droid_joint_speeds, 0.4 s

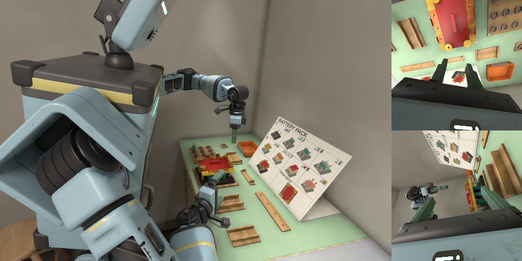R joints 50 32 -99 116 -67 -41 14, 328 62 128, 61 79 0, 1 -1 -100, 110. L joints 103 58 -96 110 -91 86 -145, 431 297 211, 0 0 -100, 30 96 0, 43. Torso joints 501. Base. Camera 183 -563 633, 7 91 -40, 100 -8 0

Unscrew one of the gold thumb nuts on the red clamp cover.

[0.00, 0.00, 0.00, 0.00, 0.00, 0.00, 0.00, 0.00, -0.29, 0.23, -0.12, 0.09, -0.28, -0.30, -0.29, 0.70, 0.000, 0.000, 0.000, 0.000]
